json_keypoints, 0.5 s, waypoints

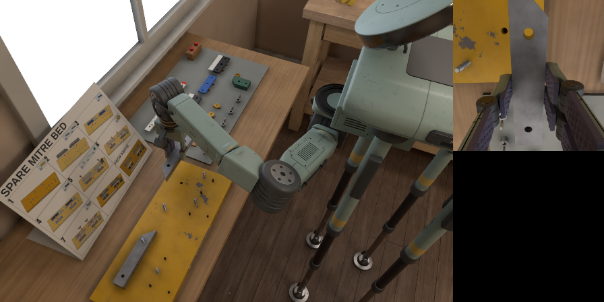R 636 218 107, 0 0 -100, 100 -1 0, 32. Base. Camera 221 795 1007, 24 -57 -79, -92 -40 1
{"arm": {"points": [634.9, 218.5, 227.2, 609.7, 218.6, 107.1, 661.3, 218.0, 107.4]}, "base": [0.0, 0.0, 0.000]}

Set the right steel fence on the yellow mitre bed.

{"arm": {"points": [604.0, 312.2, 218.8, 593.6, 312.0, 98.9, 613.7, 312.2, 98.8]}, "base": [-0.2, -0.1, 0.000]}
